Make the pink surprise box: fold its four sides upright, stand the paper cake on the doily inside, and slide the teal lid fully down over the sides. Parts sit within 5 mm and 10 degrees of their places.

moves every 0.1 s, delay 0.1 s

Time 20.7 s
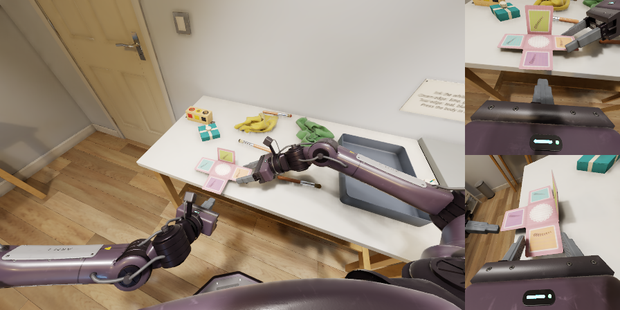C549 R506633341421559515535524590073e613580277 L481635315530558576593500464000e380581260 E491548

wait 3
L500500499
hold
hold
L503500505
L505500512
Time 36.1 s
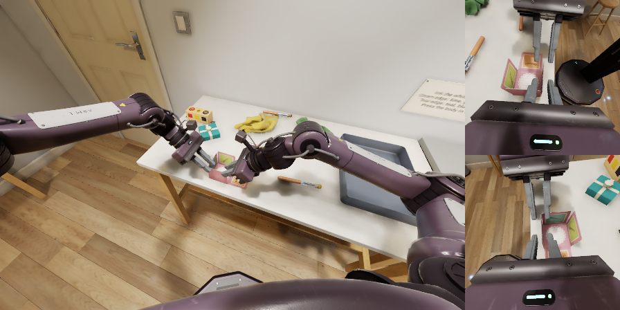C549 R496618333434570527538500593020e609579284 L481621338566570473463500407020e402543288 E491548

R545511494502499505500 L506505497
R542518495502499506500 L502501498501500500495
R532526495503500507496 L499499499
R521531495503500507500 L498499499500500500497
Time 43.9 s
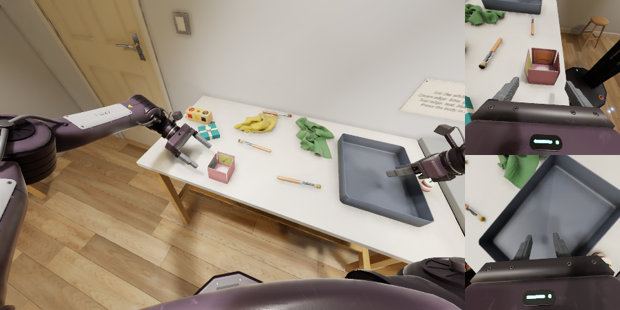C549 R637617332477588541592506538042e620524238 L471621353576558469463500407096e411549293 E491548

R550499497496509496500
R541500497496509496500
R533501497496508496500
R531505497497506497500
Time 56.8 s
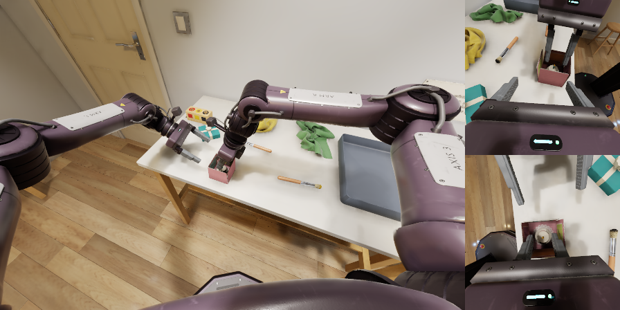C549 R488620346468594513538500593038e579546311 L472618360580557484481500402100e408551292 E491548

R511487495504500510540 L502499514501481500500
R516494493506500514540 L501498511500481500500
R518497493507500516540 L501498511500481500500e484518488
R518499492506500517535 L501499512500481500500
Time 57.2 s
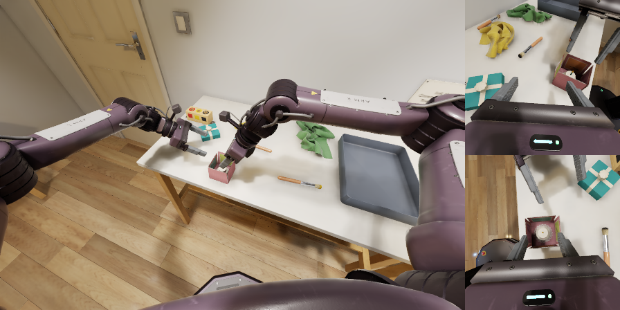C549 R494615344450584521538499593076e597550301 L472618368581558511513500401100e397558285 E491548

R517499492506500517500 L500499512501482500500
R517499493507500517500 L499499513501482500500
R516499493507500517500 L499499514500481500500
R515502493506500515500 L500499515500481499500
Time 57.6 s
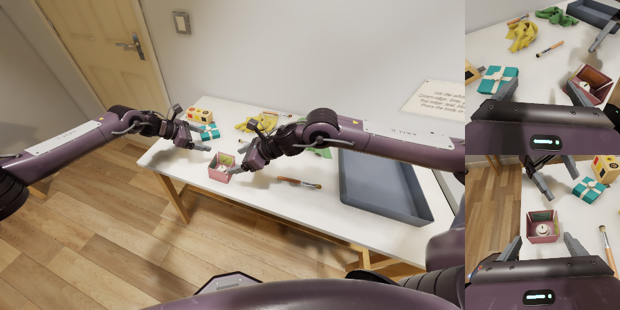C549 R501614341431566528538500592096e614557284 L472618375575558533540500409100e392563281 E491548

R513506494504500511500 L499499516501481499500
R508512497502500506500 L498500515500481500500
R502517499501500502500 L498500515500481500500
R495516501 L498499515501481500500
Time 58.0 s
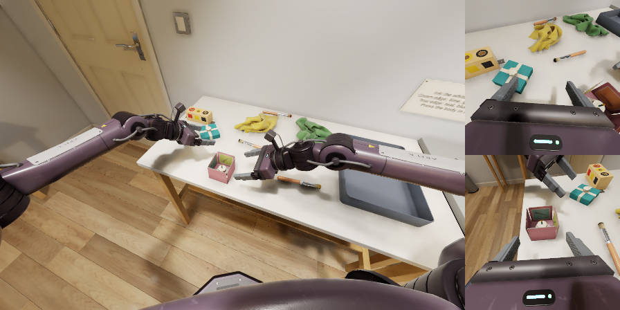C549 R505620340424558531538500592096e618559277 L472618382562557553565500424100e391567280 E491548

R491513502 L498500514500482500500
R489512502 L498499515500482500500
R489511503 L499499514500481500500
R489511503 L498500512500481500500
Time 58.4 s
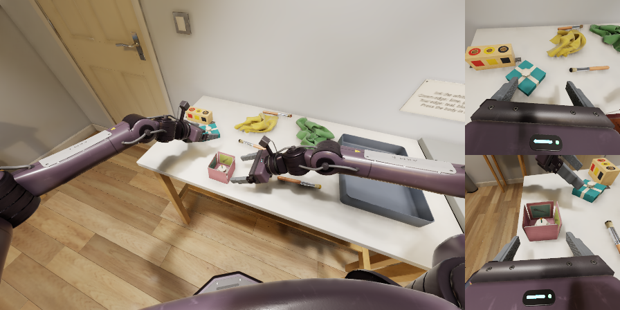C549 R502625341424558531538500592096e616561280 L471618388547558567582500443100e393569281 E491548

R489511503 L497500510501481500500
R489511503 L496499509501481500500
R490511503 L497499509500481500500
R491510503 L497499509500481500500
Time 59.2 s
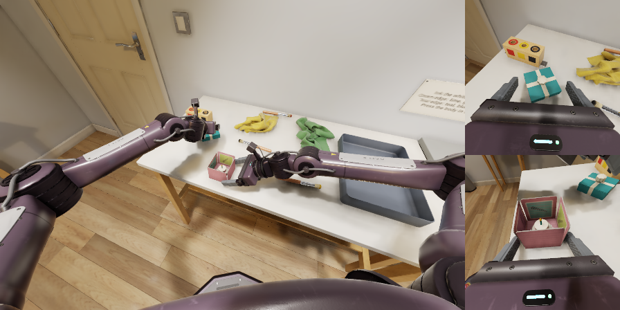C549 R494633344424558531538500593096e609566289 L469619400500558582600500500100e410573290 E491548

L498507518500481500500
L499508514500482500500
L499507510501484500500
L499505506501488500500
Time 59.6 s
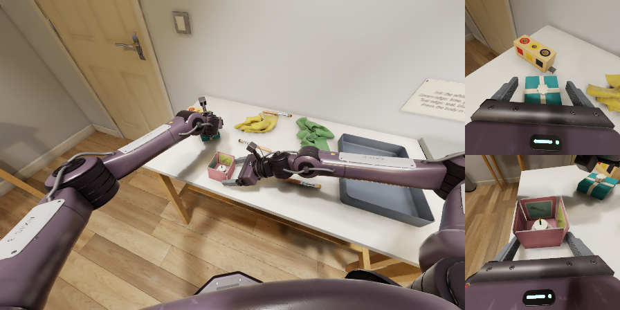C549 R494633344424558531538500592096e609566288 L468623407478557579596500527100e426575295 E491548

L499503502500492500500
L499500500
L499499499
L498499499
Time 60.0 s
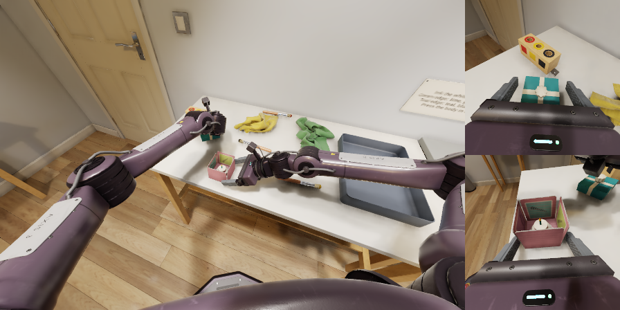C549 R494633344424558531538500592096e609566289 L468624408472558577594500534100e431576296 E491548

R499499499500500500484
hold
hold
hold
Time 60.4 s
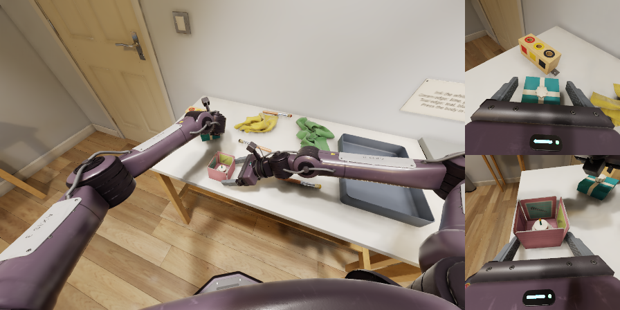C549 R494633344424558531538500592083e609566289 L468624408472557577594500534100e431575296 E491548

hold
R500499499500500500497
hold
hold
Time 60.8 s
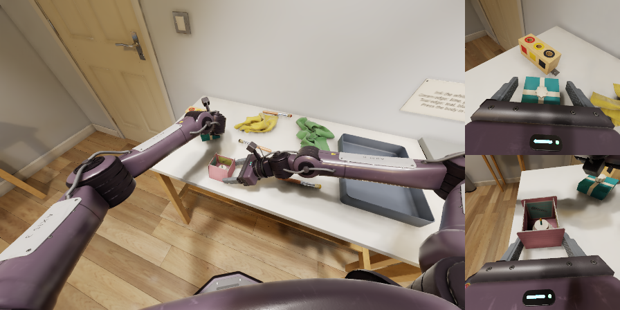C549 R494633344424557531538500592078e609566289 L468624408472557577594500534100e431575296 E491548

hold
hold
hold
R499499499500500500503
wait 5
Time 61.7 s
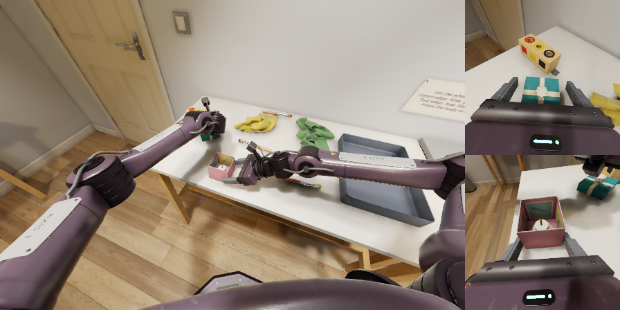C549 R494633344424557531538500592081e609566289 L468624408472557577594500534100e431575296 E491548

R499500499501500500497
R499500499501500500496
hold
R500499498500500500509 L499498498
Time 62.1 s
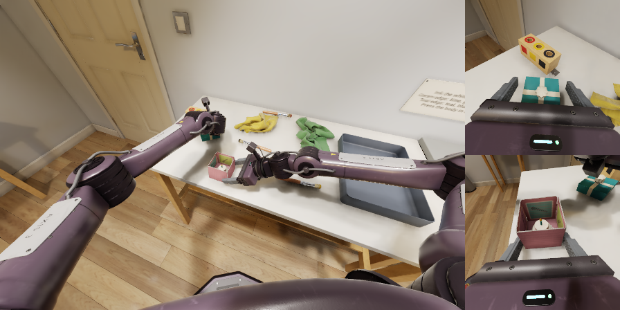C549 R494633344424557531538500592081e609566289 L468624408472557577594500534100e431575296 E491548

R500499498500500500490
R500499499500500500503
hold
hold
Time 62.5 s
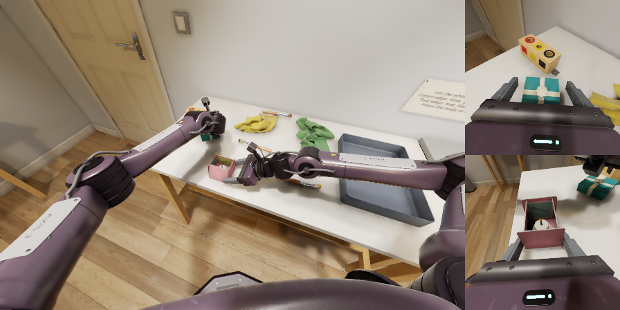C549 R494633344424557531538500592080e609566288 L468624408472557577594500534100e431575296 E491548

hold
hold
hold
hold
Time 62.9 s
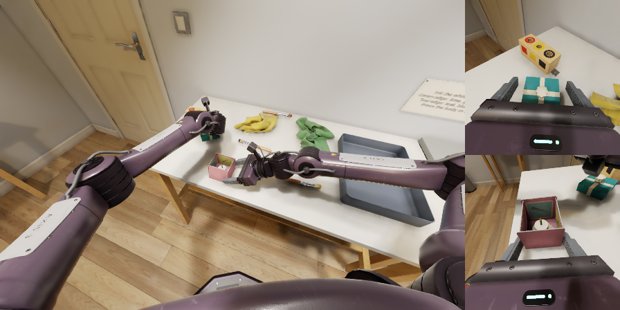C549 R494633344424557531538500592080e609566288 L468624408472557577594500534100e431575296 E491548

L499500499
L499506499
L499512500500500500496
L499515500
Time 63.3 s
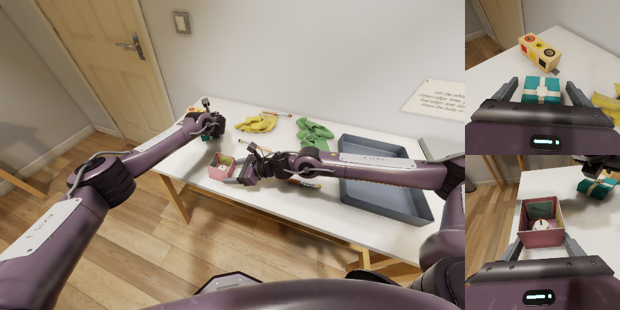C549 R494633344424557531538500592080e609566288 L468627408472558577594500534100e432576296 E491548

L499515499
L500515498
L499513498501500500496
L499508498
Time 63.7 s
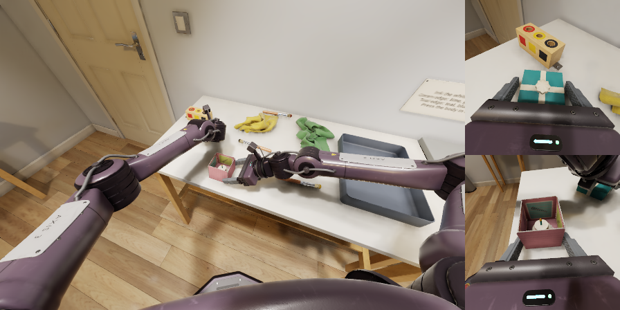C549 R494633344424557531538500592080e609566288 L468634408472557577594500534092e433578295 E491548

L499502499500500500496
hold
L499499498500500500496
hold
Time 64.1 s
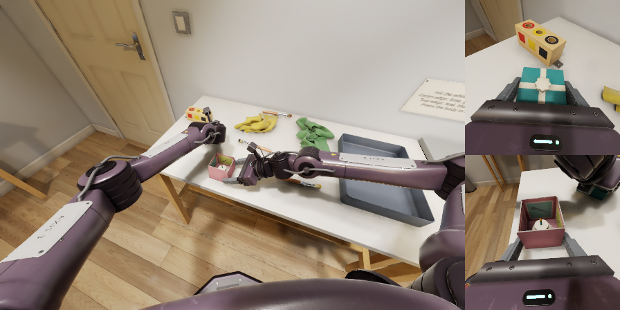C549 R494633344424557531538500592080e609566288 L468635408472557577594500534087e434578295 E491548

L499496498
L499485498500500500506
L499474497500501500500
L501472496499507500500
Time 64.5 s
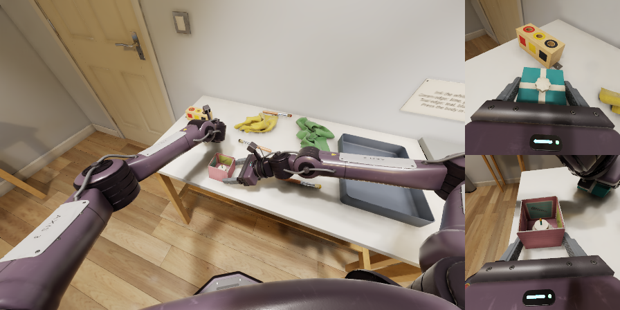C549 R494633344424557531538500592080e609566288 L468631408472557577594500533087e433578295 E491548

L502473494499514500500
L502470491499517500500
L503467488500519501500
L507468481500519501500
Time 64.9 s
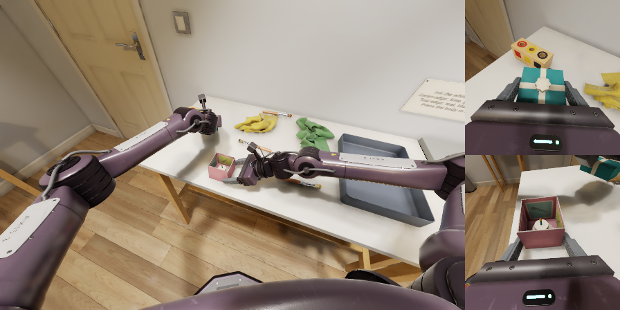C549 R494633344424557531538500592080e609566288 L469618405489558581599501513087e421573294 E491548

L509474476499519501500
L508484480498519501500
L507493486499519501500
L507497489499519500500
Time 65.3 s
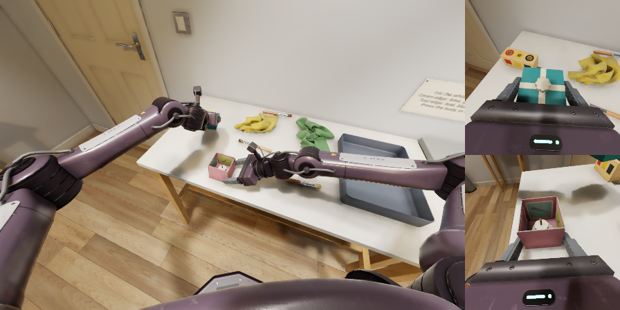C549 R494633344424557531538500592080e609566288 L473609396514559579598503480087e406569289 E491548

L506498488499519500500
L506498486499519501500
L507499484499519501500
L508499482499519501500
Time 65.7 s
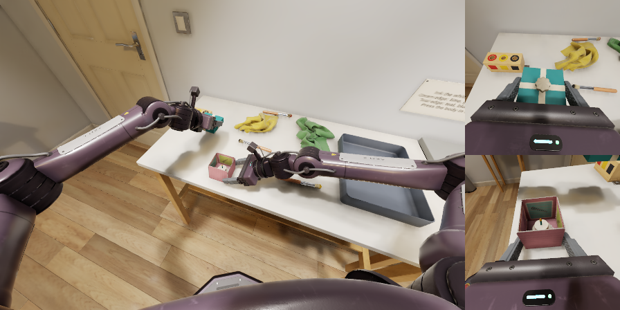C549 R494633344424557531538500592080e609566288 L476608392533561573590504456087e401567287 E491548

L508500480499519501500
L508500479499518500500
L508499479499518500500
L509499478499519501500
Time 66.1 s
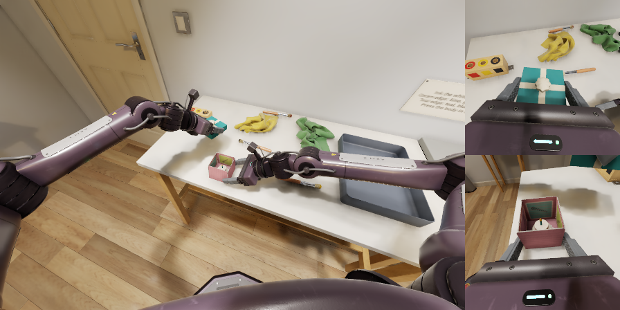C549 R494633344424557531538500592080e610566288 L480608382553562558571504430087e396566283 E491548

L508499478499519501500
L507500478499519501500
L507500478499519501500
L507500478499519501500
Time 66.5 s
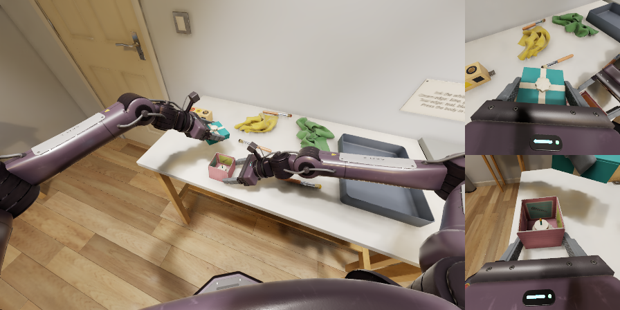C549 R494633344424557531538500592080e609566288 L483609374565563542551504414087e395564283 E491548

L507499478499519501500
L507499479499518501500
L506500479499518501500
L504499482499519501500
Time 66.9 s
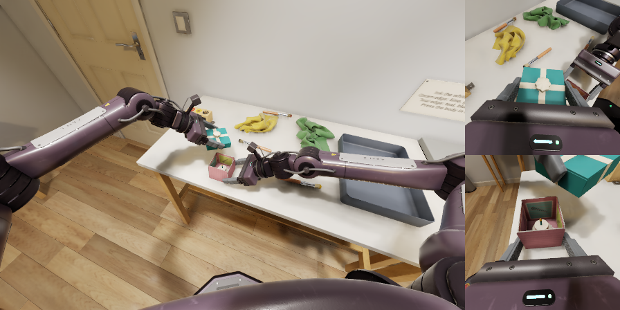C549 R494633344424557531538500592080e609566288 L487609365573565521525503403087e396561284 E491548

L503500484499519501500
L503500486499519501500
L504500485499518501500
L505502479499516501500
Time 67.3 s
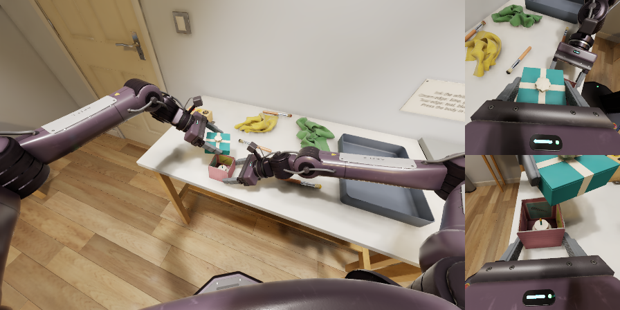C549 R494633344424557531538500592080e609566288 L488609357575566495493502400087e404554290 E491548

L507505474499514501500
L508508474500515501500
L507510477500515501500
L504509484499512500500
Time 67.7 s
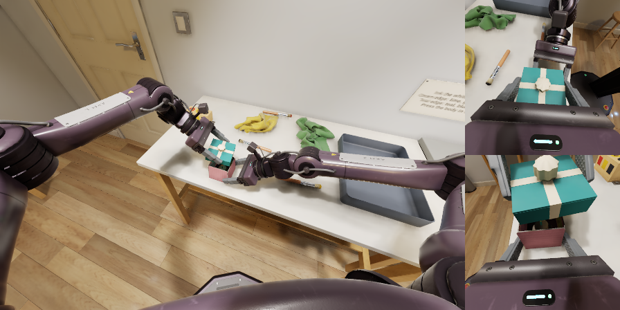C549 R494633344424557531538500592080e610566288 L491612348572567480473501404087e407552292 E491548

L502506490499508500500
L501502494500504500500
hold
hold
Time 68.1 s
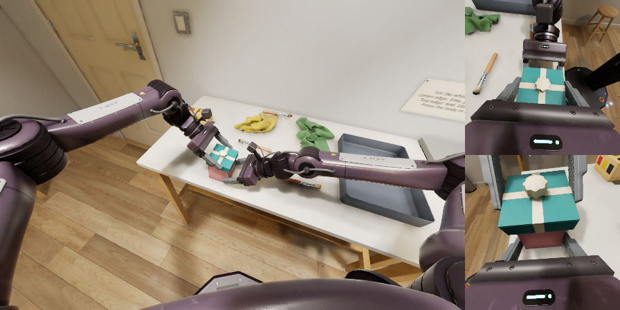C549 R494633344424557531538500592080e609566288 L492614345569567473463500407087e412551294 E491548

L499499499
hold
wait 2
L499503498
L498506498
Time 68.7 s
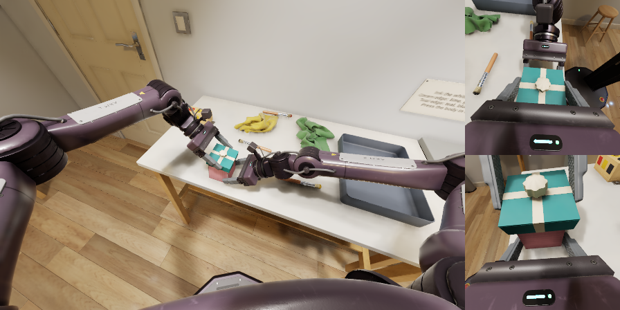C549 R494633344424557531538500592080e609566288 L492614345569567473463500407087e412551294 E491548

L498507499
L499506499
L500504498
L498501499
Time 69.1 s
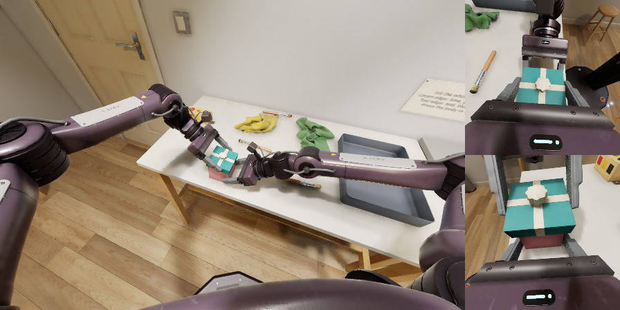C549 R494633344424557531538500592080e609566288 L492617345569567473463500407087e412552294 E491548

hold
L498499499499500499500
L498501499498500495500
L498504499497500492500
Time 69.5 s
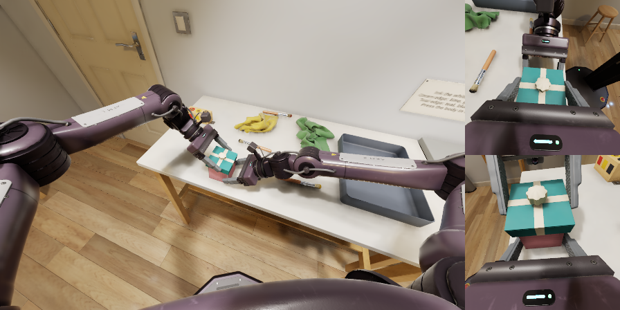C549 R494633344424557531538500592080e609566288 L491618345571564472463500407087e412553294 E491548

L498506499497500493500
L499507498498500495500
L500507498e503503500
L499506499e503499501
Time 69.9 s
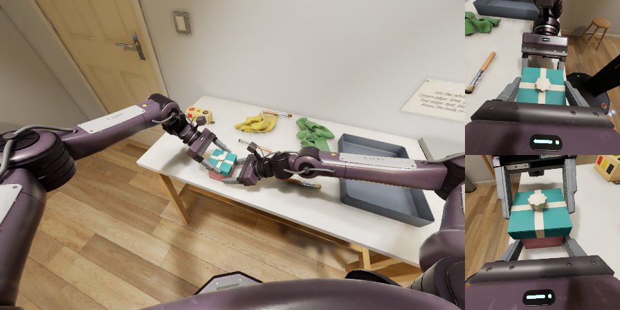C549 R494633344424557531538500592080e609566288 L491621345576558470463500407087e412556294 E491548

L499505499
L500504499
hold
L499501498
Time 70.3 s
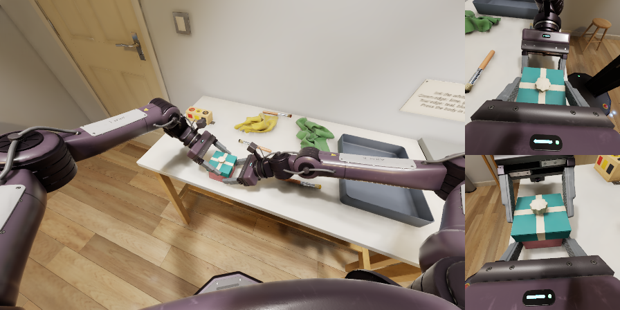C549 R494633344424557531538500592080e609566289 L491623345576557470463500407087e412557294 E491548

hold
hold
hold
R499499499500500500517 L499501498500500500515
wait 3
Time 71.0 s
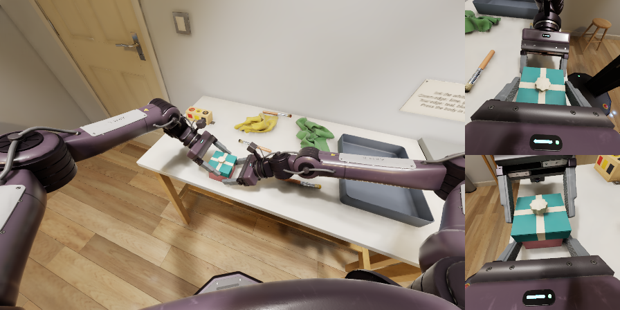C549 R494633344424557531538500592094e609566288 L491623345576557469463500407099e412557294 E491548

hold
hold
R505496497 L497493500
R513489494 L492483501
R519484491 L489475502
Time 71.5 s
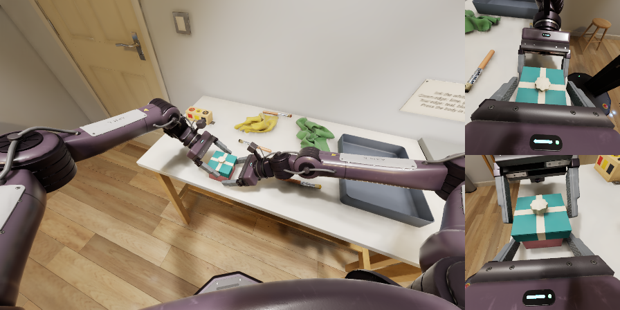C549 R496632343424557531538500592097e612564286 L490621346576557469463500407102e412555293 E491548

R521482490 L488473503
R520481490 L484470504
R519479491 L479464507
R519473491 L476461508
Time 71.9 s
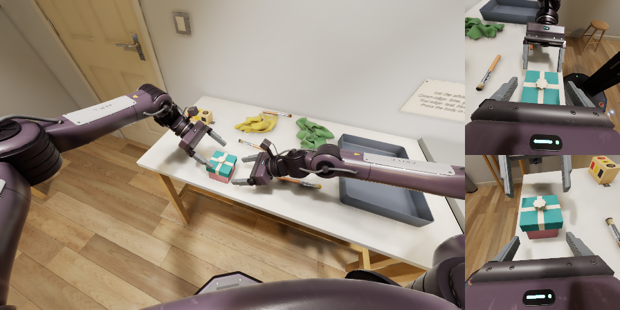C549 R505624339424557531538500592097e618560276 L484609348576557470463500407102e410546293 E491548

R520463491 L476460507e502470496
R520457490 L479465506e502473494
R519456490 L484475503
R516464493 L491487502
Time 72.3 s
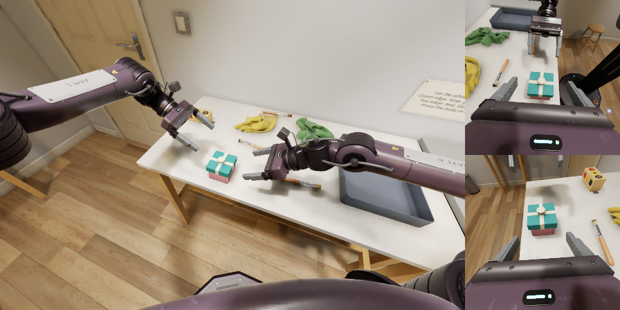C549 R513610336424557532538500592097e623556266 L475594352576557470463500407102e409537291 E491548

R511475495 L497495501
R506485497
hold
L499500498
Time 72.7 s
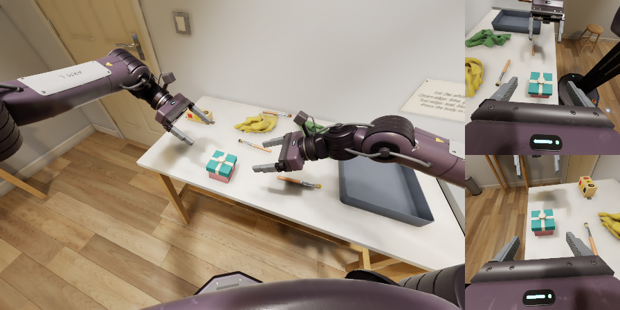C549 R519598334424557531538500592097e625554258 L473590353576557469463500407102e410534290 E491548

hold
hold
R500499499
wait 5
R498499499
hold
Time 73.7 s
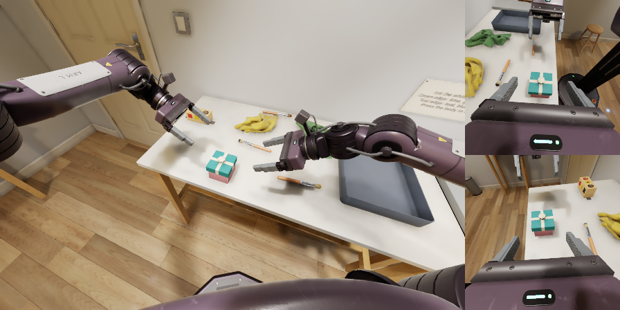C549 R519598334424557531538500592097e625554258 L473591353576557469463500407102e410534290 E491548

hold
hold
hold
hold
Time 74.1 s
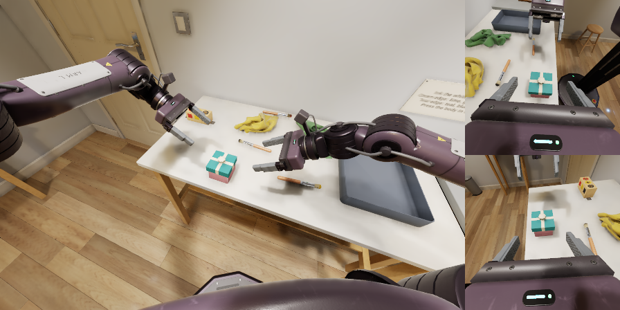C549 R519598334424557531538500592097e625554259 L473591353576557470463500407102e410534290 E491548

hold
hold
hold
hold
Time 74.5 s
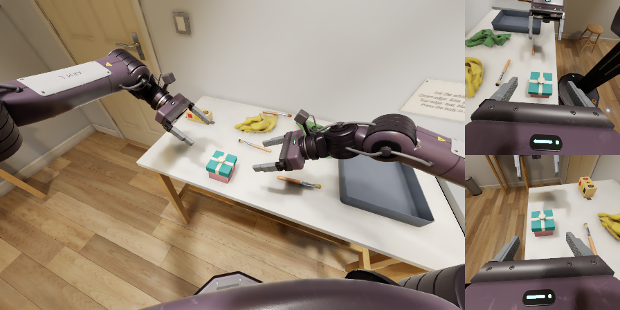C549 R519598334424557531538500592097e625554259 L473591353576557469463500407102e410534290 E491548

done
